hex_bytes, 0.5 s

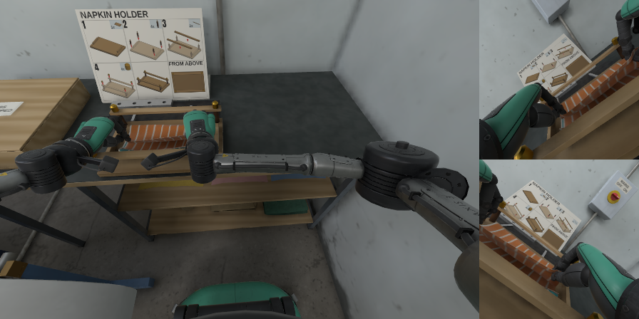R -123 396 404, -12 84 53, -17 -55 82, 0, tips 16 39 126, 22 51 126, 8 49 126, -10 43 56, -22 42 51. L -323 402 382, 4 86 51, -3 51 -86, 0, tips 9 -56 119, 21 -46 124, 6 -69 123, -10 -43 56, -22 -42 51. Base. Head -4 44. Camera 470, 1 79 61, 100 -1 0

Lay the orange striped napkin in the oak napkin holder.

8017FF7EE800800800C007E15F687583898685080D98784D8037E186D8047E18638037D17E8800800800C7C7F89FB86C83169E83380181881C80482A88180181785D800800800800800
